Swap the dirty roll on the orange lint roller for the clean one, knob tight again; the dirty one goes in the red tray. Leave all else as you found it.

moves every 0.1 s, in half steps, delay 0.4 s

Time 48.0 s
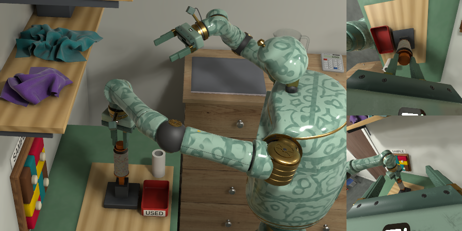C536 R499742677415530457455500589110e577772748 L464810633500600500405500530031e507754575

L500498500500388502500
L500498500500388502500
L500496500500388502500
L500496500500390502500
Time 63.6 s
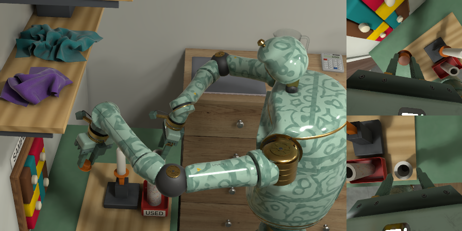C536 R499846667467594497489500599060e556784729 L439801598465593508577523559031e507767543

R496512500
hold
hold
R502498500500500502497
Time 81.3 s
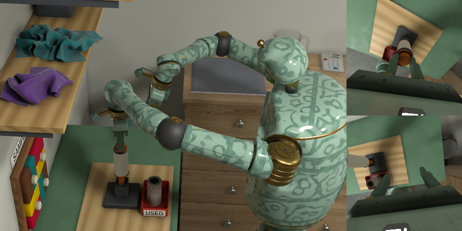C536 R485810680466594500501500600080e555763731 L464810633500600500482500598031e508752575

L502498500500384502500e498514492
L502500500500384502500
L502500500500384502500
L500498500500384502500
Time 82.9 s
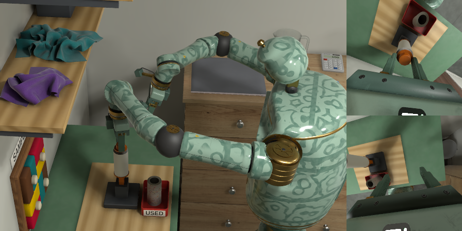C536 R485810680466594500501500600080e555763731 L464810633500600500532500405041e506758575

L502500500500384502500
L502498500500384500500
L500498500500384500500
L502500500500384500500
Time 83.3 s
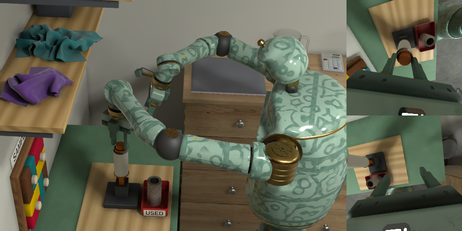C536 R485809680466594500501500600080e556763731 L464810633500600500592500460041e506761575

L502500500500392502460
L502498498500432502500
L500498500500482500500
L500498500500544500500
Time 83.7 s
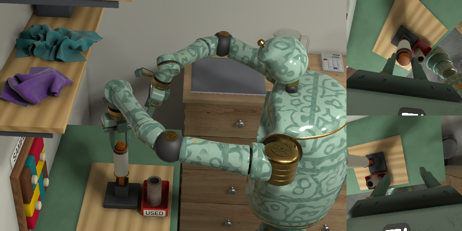C536 R485810680466594500501500600080e556763731 L464810633500600500591500542041e506763575

L502500500500590500500
L502500498500612500500
L500500498500616500500
L500500500500616500500
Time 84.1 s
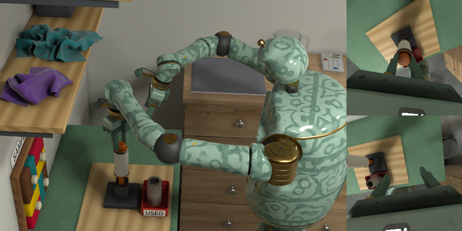C536 R485810680466594500501500600080e556763731 L464810633500600500570500571031e506765575

L500500500500616500500
L500500500500616500500
L500500500500616500500e500494500
L500500500500616500500
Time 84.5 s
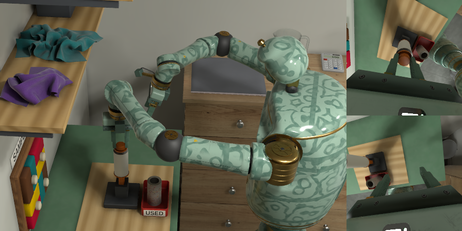C536 R485809680466594500501500600080e556763731 L464810633500600500600500500031e506762575

L500500498500616500500
L500500498500616500500
L500500500500616500500
L500500500500616500500
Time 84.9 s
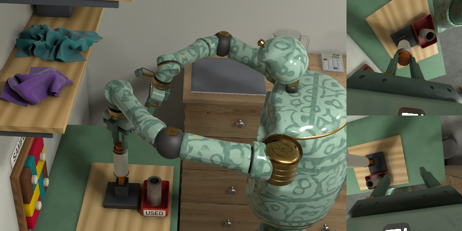C536 R485810680466594500501500600080e555763731 L464810633500600500567500426031e506760575

L500500500500618500500
L500500500500616498500
L500500500500616498500
L500500500500616500500
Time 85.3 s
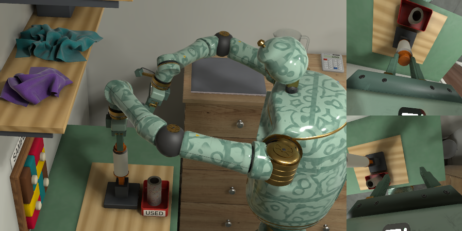C536 R485809680466594500501500600080e555763731 L464810633500600500490500400031e507758575

L502500500500616500500
L502500500500616498500
L500500500500616498500
L502500500500616498500
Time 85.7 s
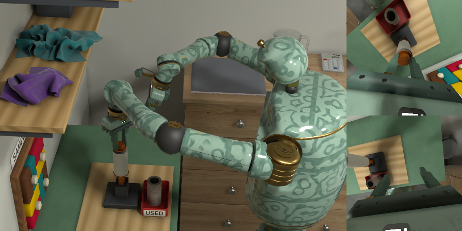C536 R485810680466594500501500600080e555763731 L464810633500600500419500441031e507755575

L502500500500616498500
L502500500500616498500
L502500498500616498500
L502500498500616498500e500502500
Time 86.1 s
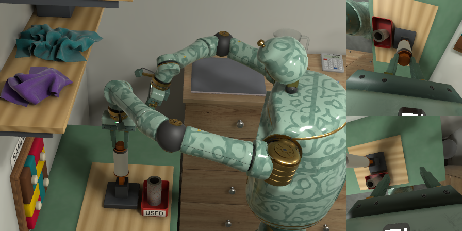C536 R485810680466594500501500600080e555763731 L464810633500600500402500520031e507753575

L502500498500608498500
L502500498500570500500
L502500500498528500500
hold
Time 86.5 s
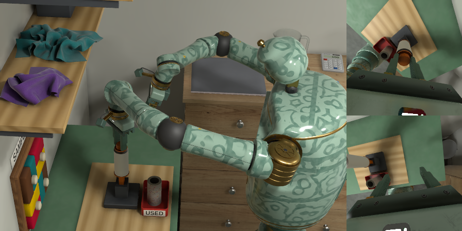C536 R485810680466594500501500600080e555763731 L464811633500600500449500586031e508752576

hold
L502500498500498500511
L502500498500490500500
L500498498500456500500
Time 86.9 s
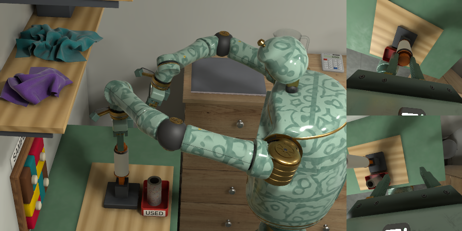C536 R485810680466594500501500600080e556763731 L464811633500600500488500599031e507752575

L500498500498418500500
L502498500498398500500
L502500500500392502500
L502498500500392502500
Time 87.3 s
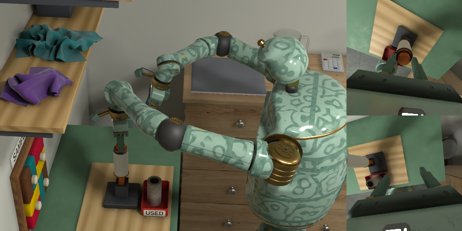C536 R485810680466594500501500600080e555763731 L464811633500600500482500598042e507752575

L502500500500392502500
L502500500500392500500
L500500500500392500500
L500498498500394502500
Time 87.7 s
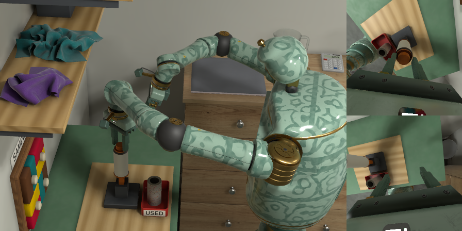C536 R485810680466594500501500600080e556763731 L464811633500600500421500562042e507753575

L502498500500394502500
L502498500500392502500
L500498500500392500500
L500500500500392500500e498514500
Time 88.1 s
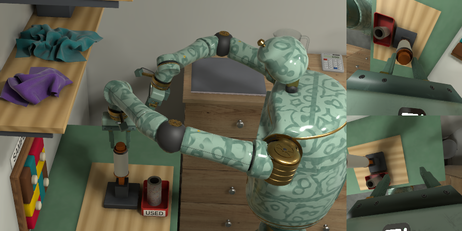C536 R485810680466594500501500600080e556763731 L464811633500600500401500489042e507754575

L502500500498392502500
L502500500498394502500
L502498500500394502500
L502498500500392500500
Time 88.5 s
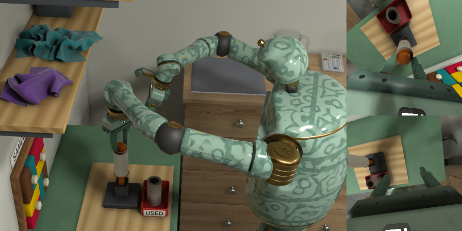C536 R485810680466594500501500600080e556763731 L464810633500600500437501423042e507755575

L500498498500392500500
L502498500500392502500
L502500500500392502500
L502500500500394500500
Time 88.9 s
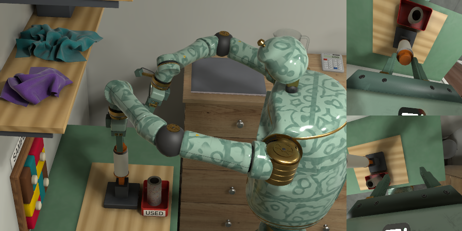C536 R485810680466594500501500600080e556763731 L464811633500600500508500400042e507757575

L500500500500394500500e498518504
L500498500500392500500
L502500500500400500460
L502498500498436500500
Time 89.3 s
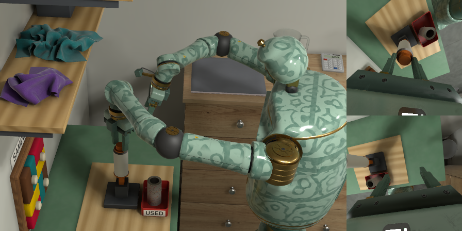C536 R485809680466594500501500600080e556763731 L464811633500600500576500435042e506759574

L502498500498484500500
L502498500500542500500
L502498498500586500500
L502500498500608498500
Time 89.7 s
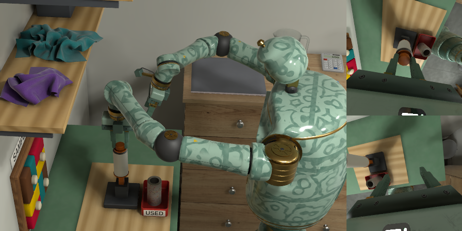C536 R485810680466594500501500600080e555763731 L464811633500600500600500501031e506762575

L500500500500610498500
L502500500500610500500
L502500500500612500500
L500500498500612498500
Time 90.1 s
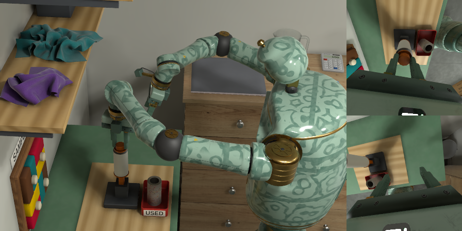C536 R485810680466594500501500600080e555763731 L464811633500600500594500466031e506761575

L500500498500610498500
L500500500500610500500
L502500500500610500500
L502500500500612500500
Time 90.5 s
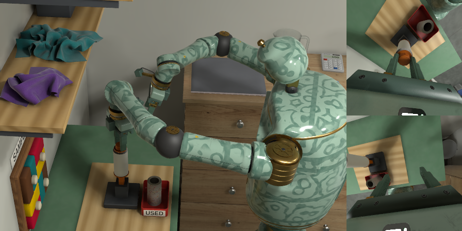C536 R485810680466594500501500600080e555763731 L464811633500600500540500409031e506759574

L500500498500612500500
L500500498500610498500
L500500498500610498500e500498504
L500500500500612500500
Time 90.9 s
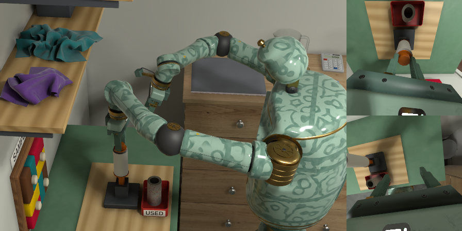C536 R485810680466594500501500600080e555763731 L464811633500600500463500407031e507756575

L502500500500612500500
L502500500500610500500
L500500500500610500500
L500500500500610498500
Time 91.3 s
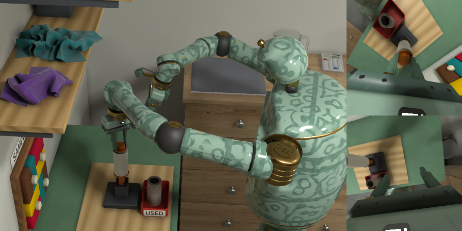C536 R485809680466594500501500600080e555763731 L464811633500600500408500462031e507755575

L500500500500610498500
L502500500500600500500
L502500500500588500500
L502500498500576500500
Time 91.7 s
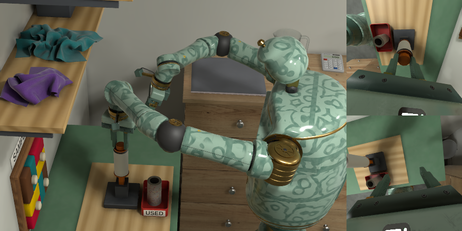C536 R485810680466594500501500600080e555763731 L464811633500600500408500539031e507753575

L500500498500564498500
L500500500500550498500
L502500500500540500500
L502500500500524500500
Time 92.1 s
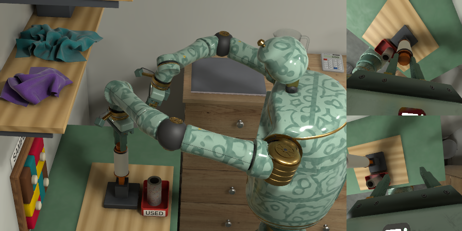C536 R485810680466594500501500600080e555763731 L464811633500600500454500589031e508752575

hold
hold
hold
L502498500500500500510
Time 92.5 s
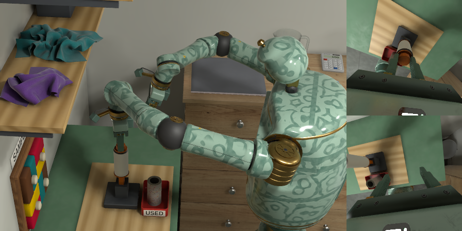C536 R485810680466594500501500600080e555763731 L464811633500600500486500599031e508752576

L502498500500492500500
L502498500500454500500
L502500500500416502500
L500500498498394502500
L500498498500398500460e496512500
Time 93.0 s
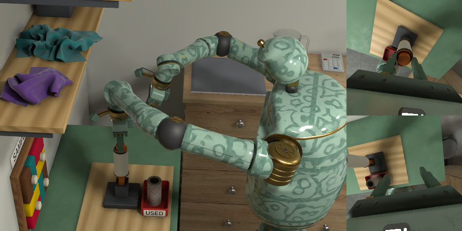C536 R485810680466594500501500600080e555763731 L464811633500600500487500599041e508752576

L502498500500436500500
L502500500500482500500
L502500500500534500500
L500500500500572500500
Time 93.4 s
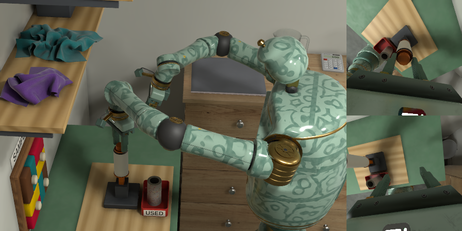C536 R485810680466594500501500600080e555763731 L464811633500600500434500575040e508752576

L500500500500582500500
L500500500500574500500
L500500500500566500500
L500500500500558500500
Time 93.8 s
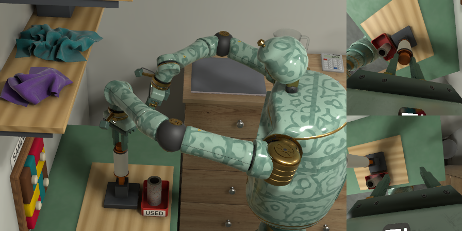C536 R485809680466594500501500600080e555763731 L464811633500600500433500574031e507753575

L500500500500536500500
hold
L502500500
hold
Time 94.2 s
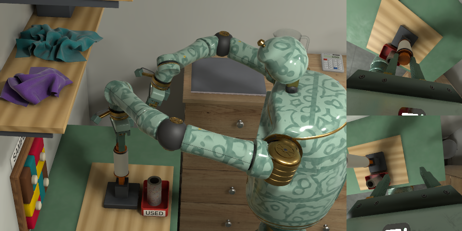C536 R485809680466594500501500600080e555763731 L464811633500600500477500597031e508752575

L502500500500504500520
hold
hold
hold
L502494498
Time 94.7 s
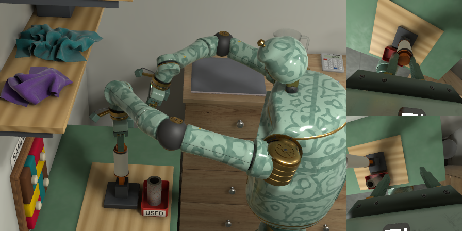C536 R485810680466594500501500600080e555763731 L464811633500600500486500599031e508752575

L500476498
L500454496
L503440482502498506503
L504438462507494512508
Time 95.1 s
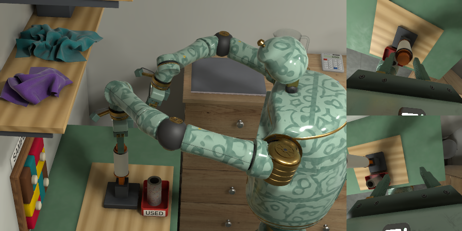C536 R485810680466594500501500600080e555763731 L464811633500600500487500599051e508752576

L503456434509488520500
L506474416513484525500
L508484412513484527500
L508486416513484527500
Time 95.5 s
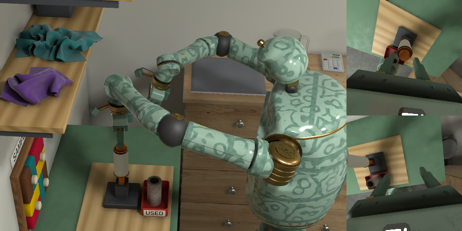C536 R485810680466594500501500600080e555763731 L464803632498600500487499599054e508747573

L507490434511488522500
L506492454507492516500
L503496476502496508500
hold
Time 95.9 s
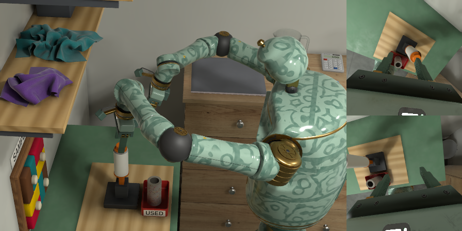C536 R485810680466594500501500600080e555763731 L465796616481598508478488597059e510743549

hold
hold
hold
hold
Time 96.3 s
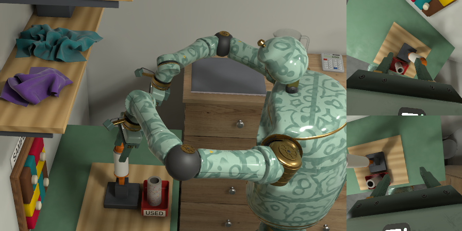C536 R485809680466594500501500600080e556763731 L466795606468594512474479594059e514744534

hold
hold
hold
hold
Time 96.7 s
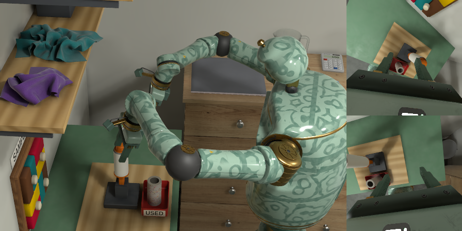C536 R485810680466594500501500600080e555763731 L466795606468594512474479594059e514744534

hold
hold
hold
hold
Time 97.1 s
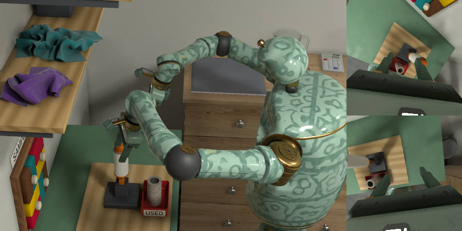C536 R485810680466594500501500600080e555763731 L466795606468594512474480594059e514744534

hold
hold
hold
hold
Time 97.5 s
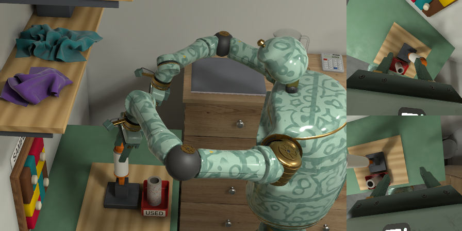C536 R485810680466594500501500600080e555763731 L466795606468594512474480594059e514744534

done
